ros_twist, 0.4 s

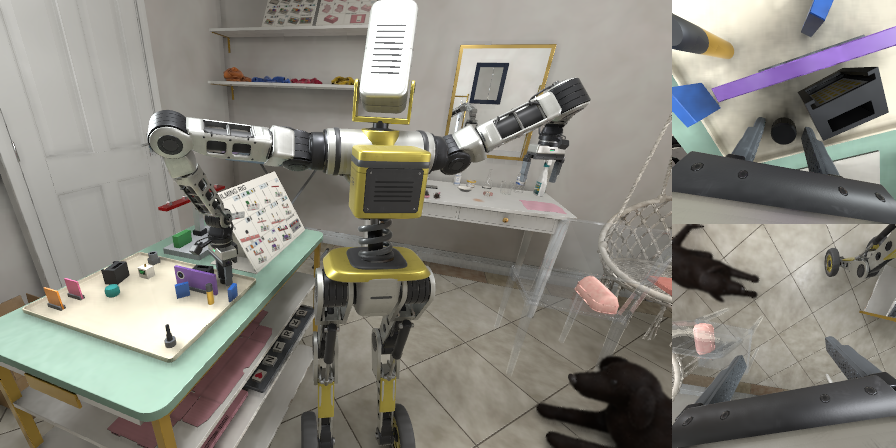R 193 -649 339, 0 0 -100, 0 100 0, 110. L 94 456 20, 0 0 -100, 82 57 0, 52. Base. Camera -782 228 560, 92 -13 -37, -13 -99 4

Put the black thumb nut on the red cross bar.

right_twist: {linear: {x: 0.000, y: 0.000, z: 0.000}, angular: {x: 0.00, y: 0.00, z: 0.00}}
right_gripper: {position: 0.110}
left_twist: {linear: {x: 0.000, y: 0.000, z: -0.003}, angular: {x: 0.00, y: 0.00, z: 0.00}}
left_gripper: {position: 0.012}
cmd_vel: {linear: {x: 0.000, y: 0.000}, angular: {z: 0.000}}
